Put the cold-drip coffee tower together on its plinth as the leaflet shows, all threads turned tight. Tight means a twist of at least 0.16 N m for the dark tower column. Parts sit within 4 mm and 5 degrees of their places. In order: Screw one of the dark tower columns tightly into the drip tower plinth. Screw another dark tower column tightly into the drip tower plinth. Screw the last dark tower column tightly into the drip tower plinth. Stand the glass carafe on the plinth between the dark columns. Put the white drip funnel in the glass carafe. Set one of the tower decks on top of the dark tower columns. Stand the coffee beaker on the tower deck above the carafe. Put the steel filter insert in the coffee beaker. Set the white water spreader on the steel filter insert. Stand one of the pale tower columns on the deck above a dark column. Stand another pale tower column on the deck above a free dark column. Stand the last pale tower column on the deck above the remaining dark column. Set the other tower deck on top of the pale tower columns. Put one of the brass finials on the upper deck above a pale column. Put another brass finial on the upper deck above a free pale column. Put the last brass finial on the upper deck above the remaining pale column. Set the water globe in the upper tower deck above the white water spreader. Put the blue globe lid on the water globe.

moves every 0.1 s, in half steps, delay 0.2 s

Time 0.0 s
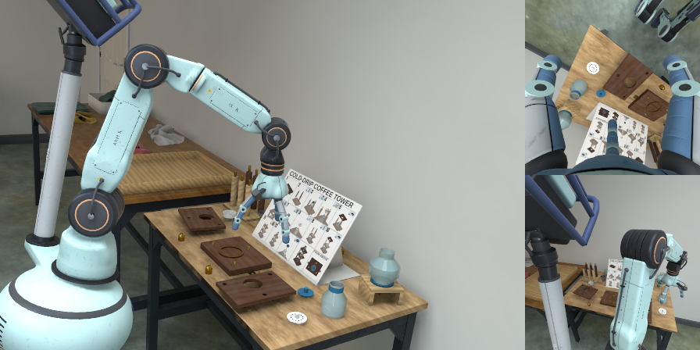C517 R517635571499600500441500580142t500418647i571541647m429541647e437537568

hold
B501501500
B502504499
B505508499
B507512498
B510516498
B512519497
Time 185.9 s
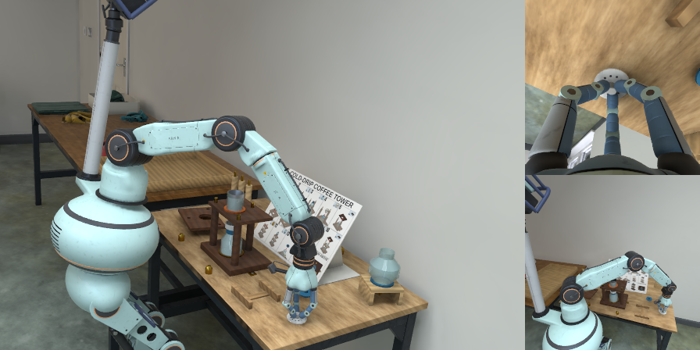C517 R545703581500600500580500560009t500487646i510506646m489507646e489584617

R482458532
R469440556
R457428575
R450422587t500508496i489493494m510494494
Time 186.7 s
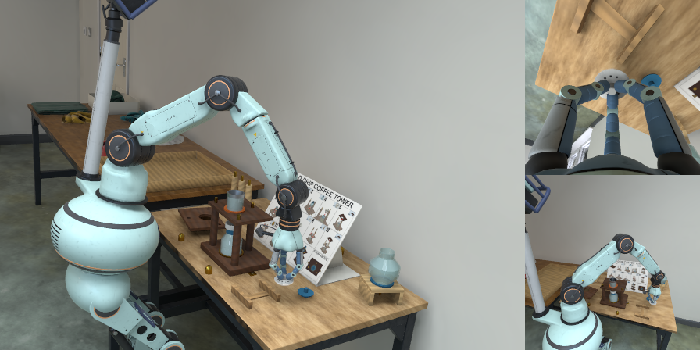C517 R533681602501600499580500560009t500487646i510506646m489507646e479556632

R447424593m512492492
R447424593
R446426595
R446426596i487495493
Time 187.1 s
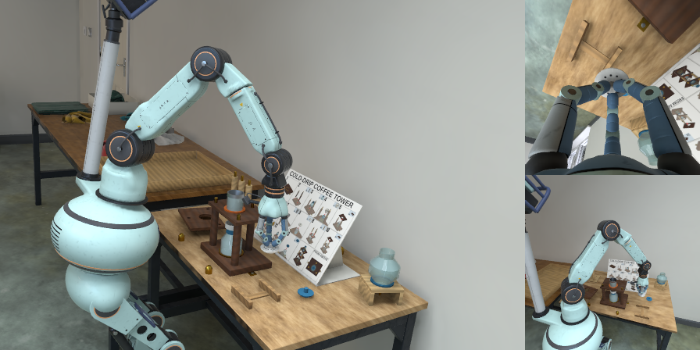C517 R521665622501600499580500560008t500488646i510504646m489507646e466538646

R446426595
R450430592
R451434590
R460452574
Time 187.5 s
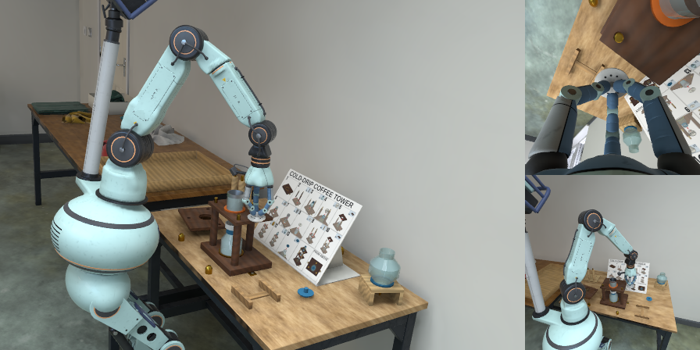C517 R509649642501600499580500560008t500488646i510504646m489507646e447526657

R471472553
R486488529
hold
Rt500507496i490498495m509494494
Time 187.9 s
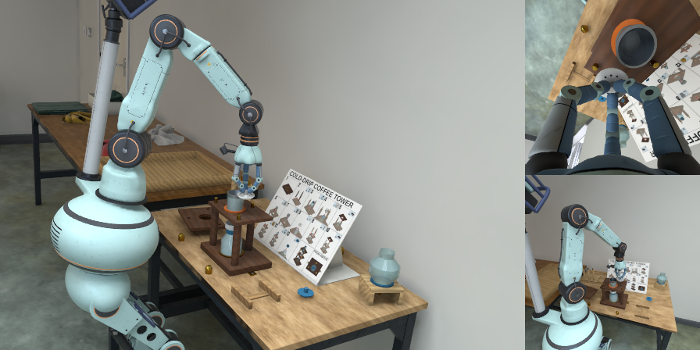C517 R500638657501600499580500560008t500488646i510504646m489507646e432521661

R500500500t500506497i491499496m508494495
hold
R489500515m509494495
R476500535i492497496
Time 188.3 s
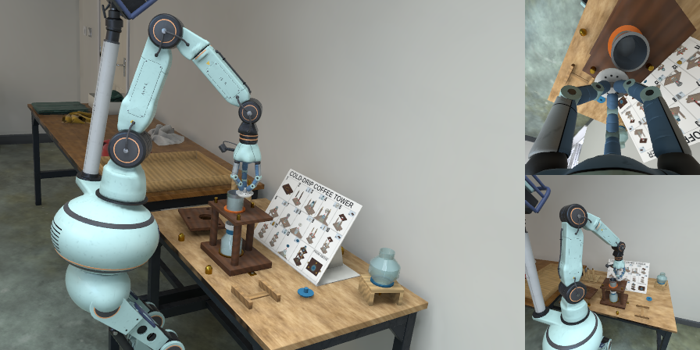C517 R499638659500600500580500560008t500488646i510505646m488507646e431521662

R468500545
R466500549
R476506535
R492510514i491497495m511494494
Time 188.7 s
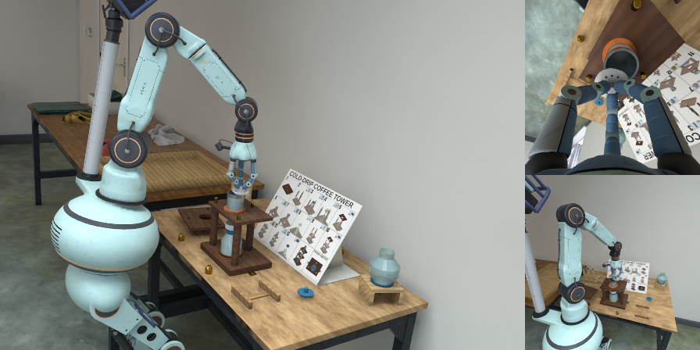C517 R495638665500600499580500560009t500488646i509506646m488506646e427520662

R499516502502500501500i492497496m510495495
R501522498
R501518498
hold
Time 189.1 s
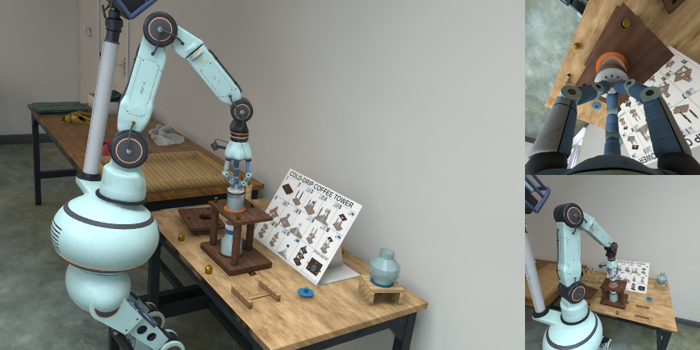C517 R491640669500600500580500560009t500488646i509506646m488507646e426520662

Rt500506497i490497495m511494494
Rt500507496i489496494m513493493
Rm512493493
Rt500503499i495498498m506497498
R500502500t500499500i501500500m499500500
Rt500497500i502501500m498501500
R500502500t500495500i504503500m496502500
Rt500492500i508505500m493504500
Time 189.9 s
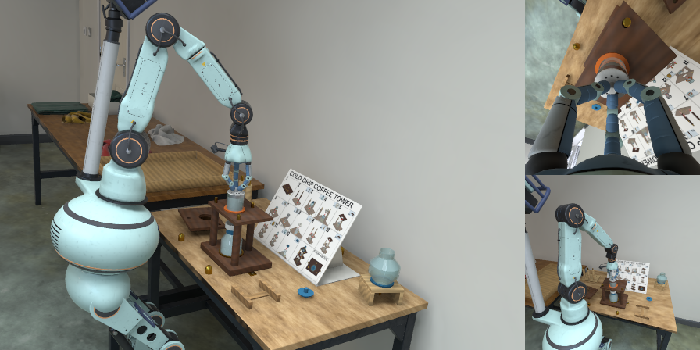C517 R492642669500600500580500560010t500487646i510506646m488507646e428520663

Rt500493501i508505500
Rt500496501i505503500m497502500
Rt500497501i504502501m498502501
R500490500t500490500i509505500m492505500
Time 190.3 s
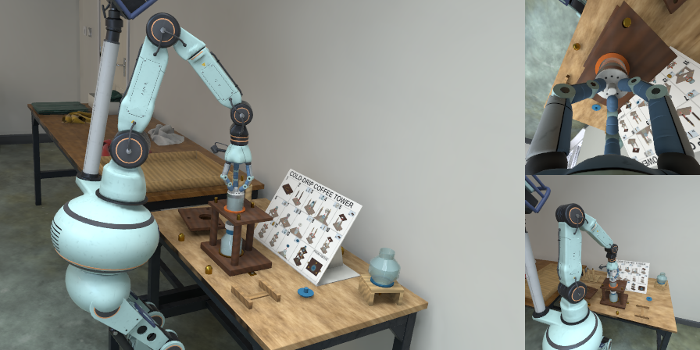C517 R492642669500600500580500560021t500481646i515509646m483510646e428520663

R499476502t500490500
R501476518500502500500i507504500
R505488539500504500500
R510504574500506500500
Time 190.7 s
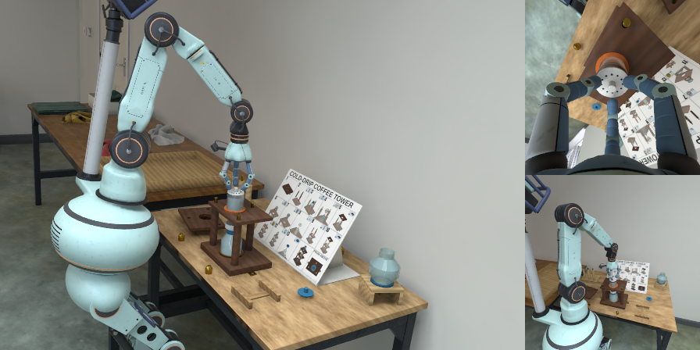C517 R491640669500600500580500560040t500471646i524514646m476514646e426520662

R515516607500510500500
R516526624502516501500
R516530629503518499500
R518532632503522499500
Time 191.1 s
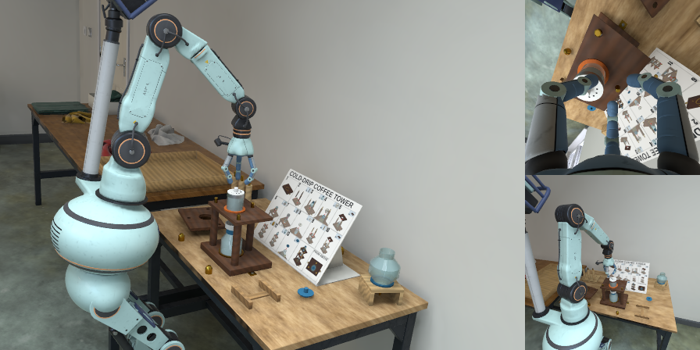C517 R493640684500600499583500556047t500468646i527516646m473516646e430521665

R515534633502524501500
R515534633502526501500
R517534629503526499500
R517534629503524499500
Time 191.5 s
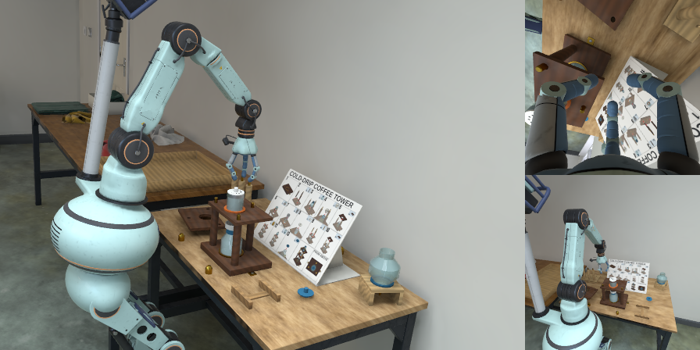C517 R496645709500600499590500544047t500468646i527516646m473516646e441527676

R516534631503522499500
R517534629503518499500
R517534627503514499500
R514530608503510499500
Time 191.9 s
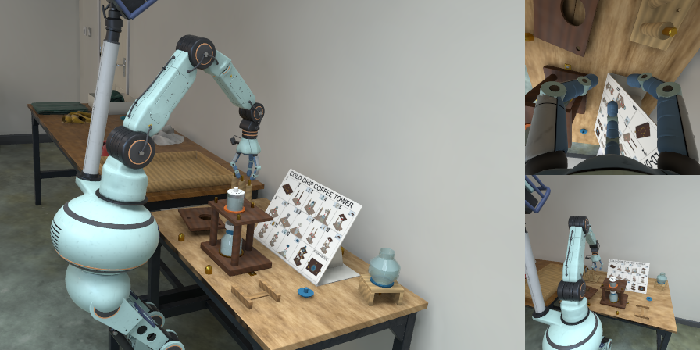C517 R499653737500600499596500527047t500468646i527516646m473516646e451538692

R510522578502506501500
R506512542
R502504516503502499500
hold
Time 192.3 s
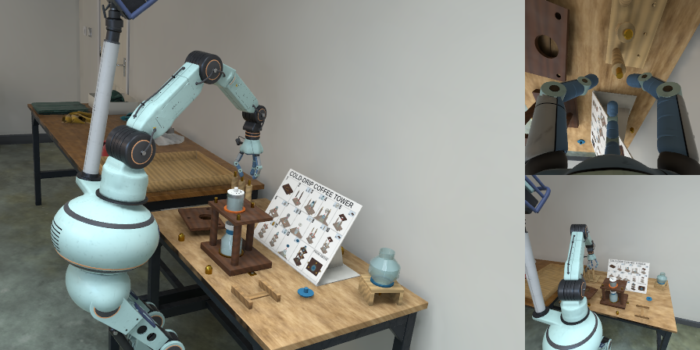C517 R502660764500600499598500517047t500468646i527516646m473516646e456551706

hold
R502512501
R502524501
R500532500
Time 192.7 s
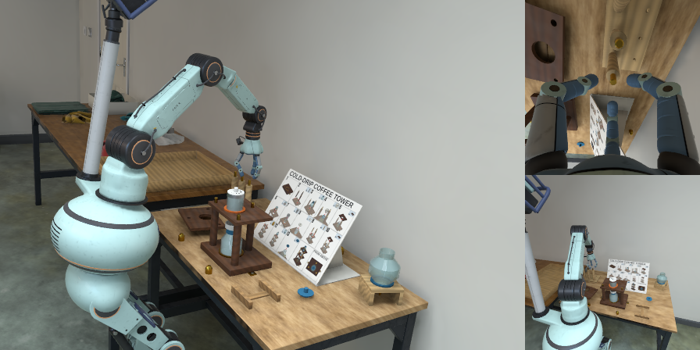C517 R502660766500600500599500517047t500468646i527516646m473516646e456552707

R500536500
R500538500
R500538500
R500536500
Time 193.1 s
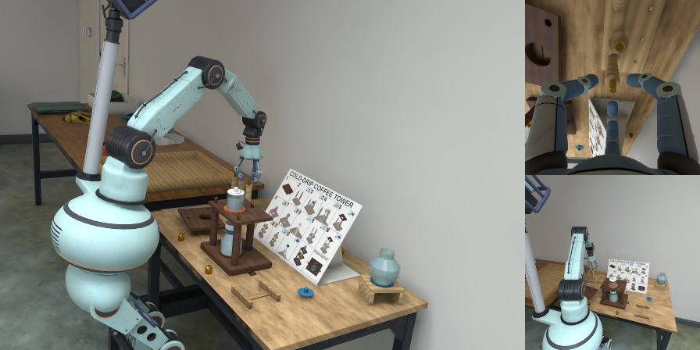C517 R502666766500600500599500517047t500468646i527516646m473516646e457555709

R500532500
R500520500
hold
hold
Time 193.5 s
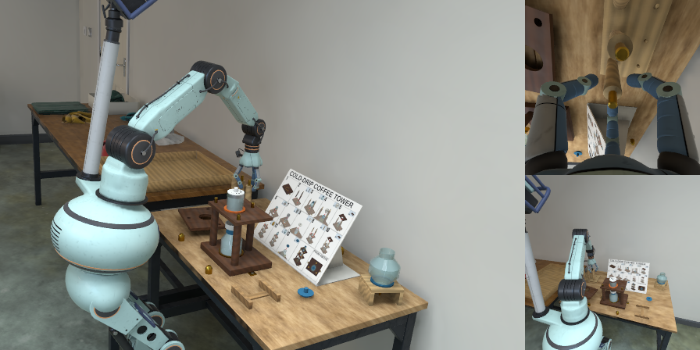C517 R502674766500600500599500517047t500468646i527516646m473516646e459559711

hold
Rt500512500i490494500m510494500
R501500498
Rt500512500i489494500m510494500
Rt500501500i497499500m502499500
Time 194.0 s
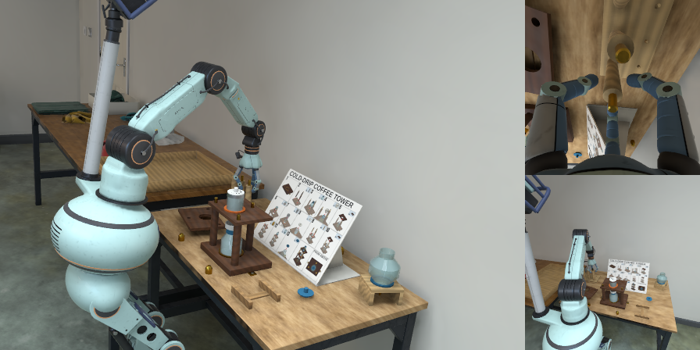C517 R502675766500600500599500517044t500471647i526515647m474515646e459559711

Rt500507497i491495496m508495496
Rt500514493i483490490m517490490
Rt500519491i477486486m523487486
Ri478487486
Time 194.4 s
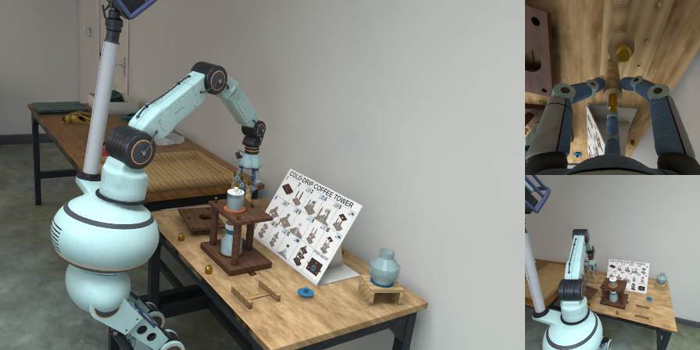C517 R502675766500600500599500517025t500480646i517510647m482510646e459559711

R500490500
R500476500
R501454494i479488487
R503432484
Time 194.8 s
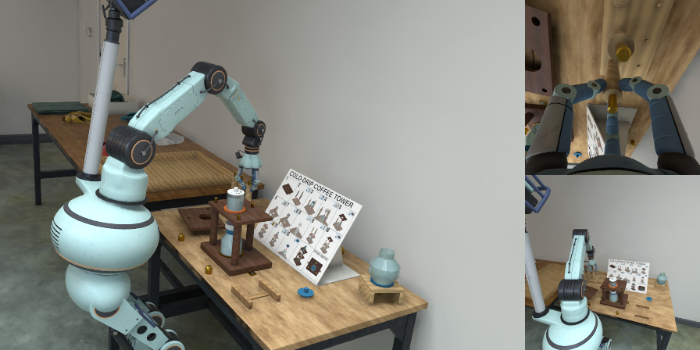C517 R502674766500600500599500517021t500482646i516509646m484509645e459559711

R509420465t500519490i476487485m524486485
R513416440
R518420416
R523426401
